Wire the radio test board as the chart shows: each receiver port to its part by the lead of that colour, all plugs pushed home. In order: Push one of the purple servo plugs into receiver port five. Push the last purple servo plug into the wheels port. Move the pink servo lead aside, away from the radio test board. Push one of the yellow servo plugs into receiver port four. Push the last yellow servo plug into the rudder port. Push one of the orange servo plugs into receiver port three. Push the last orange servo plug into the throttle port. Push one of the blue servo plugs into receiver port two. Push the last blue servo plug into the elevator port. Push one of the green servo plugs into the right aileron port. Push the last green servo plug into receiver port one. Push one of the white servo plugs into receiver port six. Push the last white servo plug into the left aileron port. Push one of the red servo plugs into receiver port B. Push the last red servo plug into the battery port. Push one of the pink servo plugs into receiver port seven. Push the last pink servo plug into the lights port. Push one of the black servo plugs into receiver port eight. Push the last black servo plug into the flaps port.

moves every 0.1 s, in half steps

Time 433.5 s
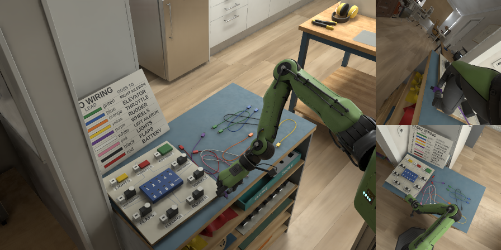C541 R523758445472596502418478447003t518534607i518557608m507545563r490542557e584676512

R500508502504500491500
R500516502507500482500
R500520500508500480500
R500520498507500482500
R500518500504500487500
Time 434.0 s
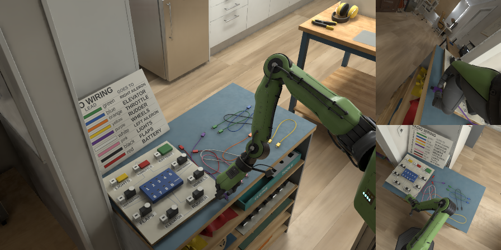C541 R523762445484598507416490447003t518534607i518557608m507545563r490542557e571664503

R500514500500500490500
hold
hold
hold
hold
R500500500t500502499i501498499
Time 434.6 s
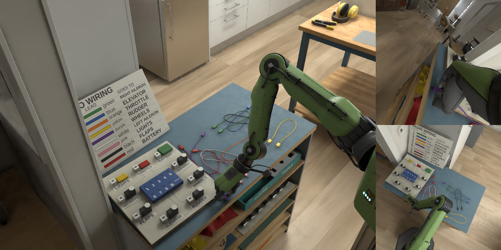C541 R523764445489599507416494447003t518534607i518557608m507545563r490542557e568662500

Rt500501500i500499500
Rt500498500i500502500
Rt500497500i499503500
Rt500495500i499506500m500500501
Ri499507500m500499505r500499504
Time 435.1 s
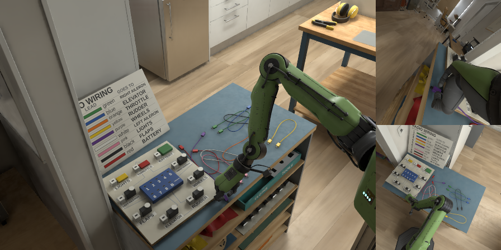C541 R523764446488599507416494447007t518531607i518560608m507545563r490542557e568662500

Rt500498500m500500506r500499505
Rm500500506r500498506
R500496500500500502500m500500506r500499505
R500488500502502508500
R502478500503504514500m500499503r500500502
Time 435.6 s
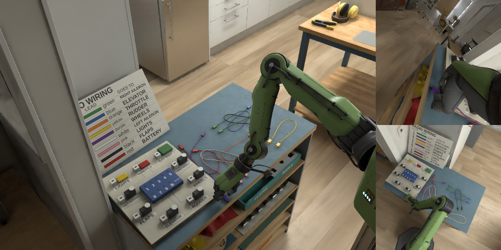C541 R523763446485599508415491447011t518529607i517566608m507544573r490540565e569662501

R502470500501504518500
R500468498503506518500i500499499
R498470498509508513500
R498474498508508511500
R497478496500502512500
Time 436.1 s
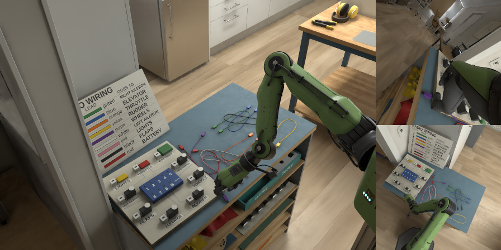C541 R522755445473595514414483451011t518529607i518565608m507543574r490540566e572663503

R500484498496498511500
hold
hold
hold
hold
